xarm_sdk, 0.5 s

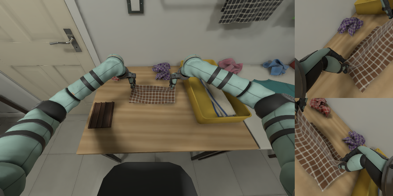R 568 -143 81, -23 10 -97, 96 18 -21, 0, tips 13 36 104, 18 41 105, 3 37 105. L 573 82 82, -23 -13 -96, -96 21 20, 0, tips 13 -43 102, 19 -45 106, 4 -30 100. Base. Head 0 46. Camera 144 -1 550, 59 0 -81, 0 -100 0
right.set_servo_cartesian([568.0, -143.3, 80.8, -167.8, -8.1, 99.0])
right.set_gripper_position(0)
right.move_thumb(12.6, 36.3, 104.3)
right.move_index(18.5, 40.9, 105.1)
right.move_middle(3.1, 37.2, 105.1)
left.set_servo_cartesian([572.8, 81.9, 81.7, 168.3, -10.1, -100.3])
left.set_gripper_position(0)
left.move_thumb(13.0, -42.8, 101.8)
left.move_index(18.9, -45.4, 106.4)
left.move_middle(4.4, -29.7, 100.4)
base.move(0.0, 0.0, 0.0)
head.move(-0.1, 45.8)

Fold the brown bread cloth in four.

right.set_servo_cartesian([600.3, -145.7, 35.4, -160.3, -7.9, 98.1])
right.move_thumb(17.4, 68.9, 84.7)
right.move_index(14.0, 16.7, 90.7)
right.move_middle(5.3, 26.0, 97.7)
left.set_servo_cartesian([606.9, 80.6, 35.8, 160.4, -9.8, -98.2])
left.set_gripper_position(1)
left.move_thumb(17.1, -67.7, 85.2)
left.move_index(14.9, -18.1, 91.6)
left.move_middle(4.9, -26.9, 98.3)
base.move(0.0, 0.2, 0.0)
